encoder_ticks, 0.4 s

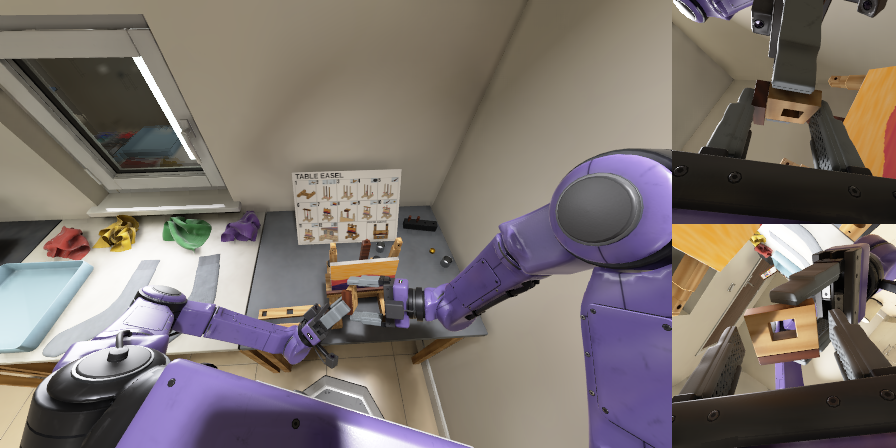R joints 131 -9 10 128 -103 84 -71, 338 23 264, -3 96 -29, -65 -24 -72, 78. L joints 36 45 76 105 82 -96 -118, 330 40 250, 44 -58 69, 76 -17 -63, 51. Torso joints 816. Base. Camera 125 18 788, 63 15 -77, 23 -97 0
3544,1943,2162,3509,875,3006,1239,78,2457,2556,2909,3244,2981,953,710,51,816,0,0,2048

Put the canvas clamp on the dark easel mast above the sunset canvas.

3544,1940,2166,3510,881,3004,1238,78,2457,2557,2909,3244,2981,953,710,41,816,0,0,2048
